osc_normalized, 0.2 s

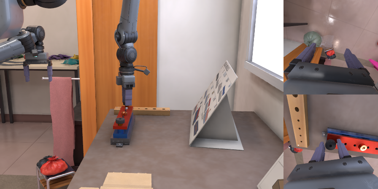R 333 -486 98, 0 1 -100, -97 -23 0, 41. L 457 -76 179, 0 0 -100, 0 100 0, 94. Base. Camera -973 -480 466, 97 -5 -25, -5 -100 0

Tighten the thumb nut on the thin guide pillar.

[-0.003, -0.001, 0.001, 0.001, 0.000, 0.624, 0.13, 0.000, 0.000, 0.000, 0.000, 0.000, 0.000, -1.00, 0.000, 0.000, 0.000]
